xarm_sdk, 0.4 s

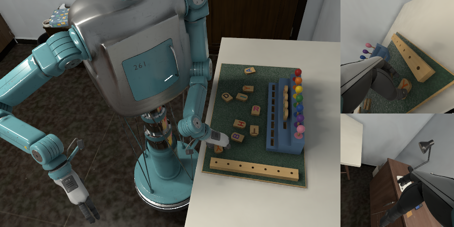R 366 -406 237, 0 0 -100, 100 0 0, 96, tips 15 -12 123, 21 106 124, 4 106 125. L 352 122 44, -20 17 -97, -64 -77 0, 24, tips 15 -20 124, 15 -75 126, 6 -43 74. Camera 861 -284 1086, -58 25 -77, 52 84 -12
right.set_servo_cartesian([366.4, -405.9, 236.9, -180.0, 0.0, 90.1])
right.set_gripper_position(850)
right.move_thumb(15.0, -12.0, 123.1)
right.move_index(21.2, 105.6, 124.3)
right.move_middle(4.0, 106.3, 125.3)
left.set_servo_cartesian([351.8, 122.1, 44.5, 180.0, 15.1, -39.8])
left.set_gripper_position(214)
left.move_thumb(15.4, -19.8, 124.1)
left.move_index(15.0, -74.5, 125.6)
left.move_middle(6.1, -43.3, 74.0)

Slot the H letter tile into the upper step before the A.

right.set_servo_cartesian([366.5, -405.9, 236.8, -180.0, 0.0, 90.1])
left.set_servo_cartesian([351.4, 121.8, 24.4, 179.9, 15.3, -40.0])
left.set_gripper_position(243)
left.move_thumb(14.5, -17.2, 124.1)
left.move_index(15.0, -76.1, 125.6)
left.move_middle(5.8, -43.6, 73.3)
